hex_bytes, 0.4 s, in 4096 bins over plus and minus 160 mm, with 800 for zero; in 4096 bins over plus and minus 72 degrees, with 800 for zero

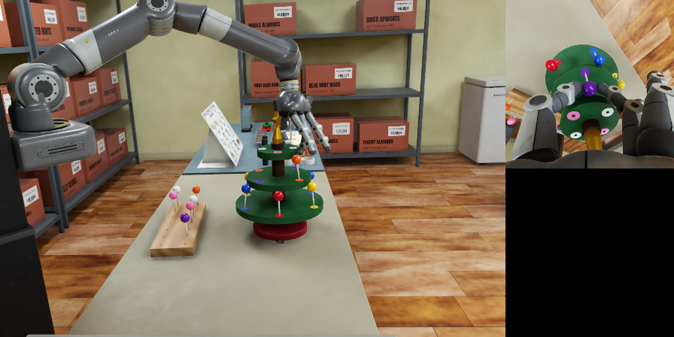R 116 331 1327, 7 99 -13, 65 -14 -75, 26, tips 0 -27 176, 30 106 172, 0 22 179, -30 100 174. Base. Camera 580, -1 28 96, 100 4 0

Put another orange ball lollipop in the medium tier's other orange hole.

7F67FE7A17FE803801B0D80079F80280087E7998008877FC8008CE77C800800800
